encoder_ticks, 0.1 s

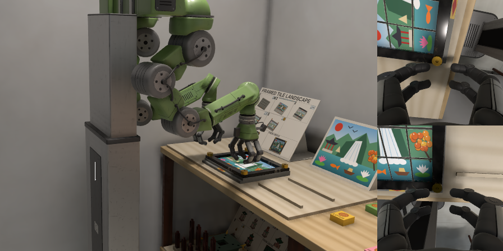R joints -11 -57 82 83 128 137 -135, 344 -148 93, 1 0 -100, 7 -100 0, 34, tips 19 -25 131, 18 25 131, -18 25 131, -18 -25 131. L joints -16 -38 57 100 105 165 128, 339 122 94, 0 -1 -100, -99 -13 0, 35, tips 18 25 131, 18 -25 131, -18 -25 131, -18 25 131. Torso joints 706. Base. Camera -560 -1414 581, 45 86 -22, 89 -46 3
1927,1401,2985,2987,3506,3610,508,34,19,-25,131,18,25,131,-18,25,131,-18,-25,131,1866,1613,2695,3181,3245,3925,3510,35,18,25,131,18,-25,131,-18,-25,131,-18,25,131,706,0,0,2048

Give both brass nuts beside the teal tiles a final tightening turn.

1921,1378,2977,3017,3501,3613,355,34,19,-25,131,18,25,131,-18,26,130,-18,-26,131,1866,1610,2701,3177,3245,3925,3507,35,18,26,131,18,-26,131,-18,-25,131,-18,26,131,705,0,0,2048
